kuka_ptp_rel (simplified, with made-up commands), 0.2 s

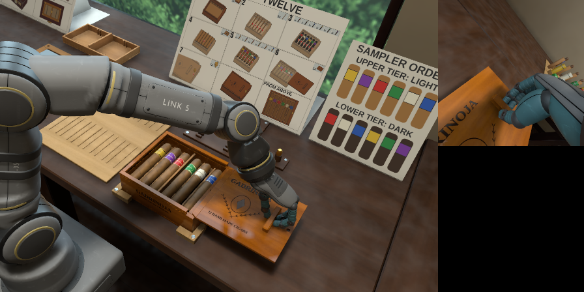R joints 12 6 -31 110 -33 46 66, 336 -335 70, -2 2 -100, 1 -100 -2, 8, tips 13 29 104, 20 49 105, 6 49 105. Torso joints 448. Base. Camera -89 -425 656, 63 33 -71, 53 -85 8

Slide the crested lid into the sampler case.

PTP_REL {A1 -1.27, A2 -1.71, A3 0.58, A4 1.89, A5 -1.84, A6 0.84, A7 2.56}
GRIP(0.0)
